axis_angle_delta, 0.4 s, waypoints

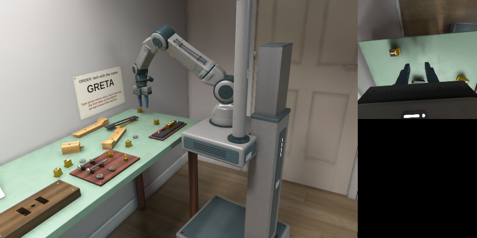R 632 -6 66, -1 0 -100, -99 -13 1, 36. Base. Camera -496 1050 545, 59 -73 -35, -79 -62 -4

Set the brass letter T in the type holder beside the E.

position: 6.8 -2.4 -0.6; rotation: -0.13 -0.99 -0.10 0.4
base: 0.0 0.0 0.0
